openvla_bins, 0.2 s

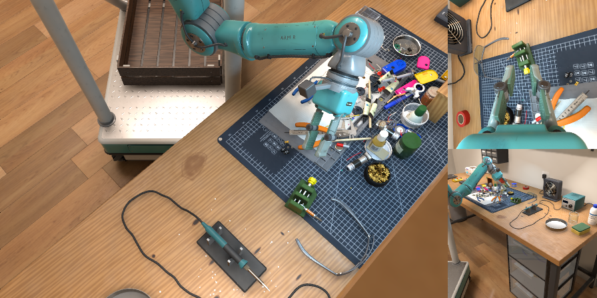R 195 -6 822, -27 90 35, -59 -44 68, 24. Camera 858, -1 -45 -89

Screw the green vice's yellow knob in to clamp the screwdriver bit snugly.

142 122 134 138 89 113 65
